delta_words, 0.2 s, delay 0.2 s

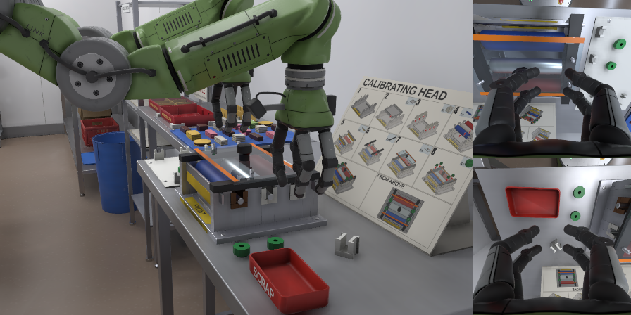R 101 242 723, 0 100 1, -37 0 93, 37, tips 18 -27 147, 18 27 146, -18 26 146, -18 -27 147. L -13 217 1050, -1 100 1, -37 -1 93, 38, tips 18 27 146, 18 -27 146, -18 -27 146, -18 27 146. Base. Camera 381, 0 27 96, 100 0 0

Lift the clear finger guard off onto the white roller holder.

R right 1 down 1 near 1 close 1t500500500i500500500r500501500 L right 46 down 20 near 53 tipright 1 open 1t500500500i500501500m500500500r500499500 B500500500
